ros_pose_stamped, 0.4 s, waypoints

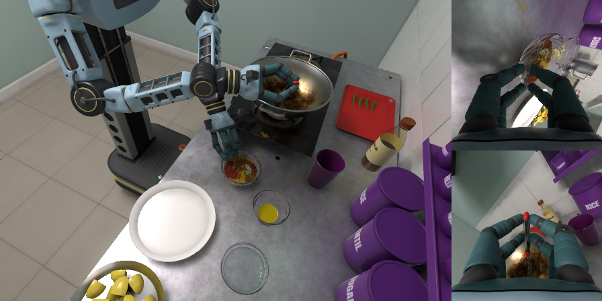R 673 -119 284, 90 44 0, 33 -68 -65, 4, tips 19 -10 131, 19 10 130, -19 11 130, -19 -10 131. L 568 -223 49, 57 -45 -69, 62 -31 72, 1, tips 19 7 131, 19 -10 131, -19 -8 130, -19 10 131. Camera 725 -671 668, -22 58 -79, 90 43 6
right_pose: {position: {x: 0.6733, y: -0.1194, z: 0.2843}, orientation: {x: -0.702, y: 0.092, z: -0.590, w: 0.388}}
right_gripper: {position: 0.0040}
right_thumb: {thumb_x: 0.0189, thumb_y: -0.0103, thumb_z: 0.1306}
right_index: {index_x: 0.0186, index_y: 0.0099, index_z: 0.1305}
right_middle: {middle_x: -0.0186, middle_y: 0.0109, middle_z: 0.1303}
right_ring: {ring_x: -0.0186, ring_y: -0.0099, ring_z: 0.1309}
left_pose: {position: {x: 0.5683, y: -0.2231, z: 0.0487}, orientation: {x: 0.796, y: 0.457, z: 0.148, w: 0.368}}
left_gripper: {position: 0.0009}
left_thumb: {thumb_x: 0.0185, thumb_y: 0.0074, thumb_z: 0.1308}
left_index: {index_x: 0.0186, index_y: -0.0097, index_z: 0.1310}
left_middle: {middle_x: -0.0186, middle_y: -0.0075, middle_z: 0.1304}
left_ring: {ring_x: -0.0186, ring_y: 0.0099, ring_z: 0.1308}

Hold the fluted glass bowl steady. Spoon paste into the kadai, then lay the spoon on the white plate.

right_pose: {position: {x: 0.6732, y: -0.1193, z: 0.2845}, orientation: {x: -0.702, y: 0.092, z: -0.590, w: 0.388}}
right_gripper: {position: 0.0000}
right_thumb: {thumb_x: 0.0190, thumb_y: 0.0066, thumb_z: 0.1226}
right_index: {index_x: 0.0196, index_y: -0.0162, index_z: 0.1155}
right_middle: {middle_x: -0.0176, middle_y: -0.0182, middle_z: 0.1122}
right_ring: {ring_x: -0.0176, ring_y: 0.0160, ring_z: 0.1159}
left_pose: {position: {x: 0.5682, y: -0.2230, z: 0.0493}, orientation: {x: 0.795, y: 0.457, z: 0.149, w: 0.369}}
left_gripper: {position: 0.0000}
left_thumb: {thumb_x: 0.0187, thumb_y: -0.0010, thumb_z: 0.1267}
left_index: {index_x: 0.0186, index_y: 0.0033, index_z: 0.1258}
left_middle: {middle_x: -0.0186, middle_y: 0.0065, middle_z: 0.1234}
left_ring: {ring_x: -0.0186, ring_y: -0.0060, ring_z: 0.1229}
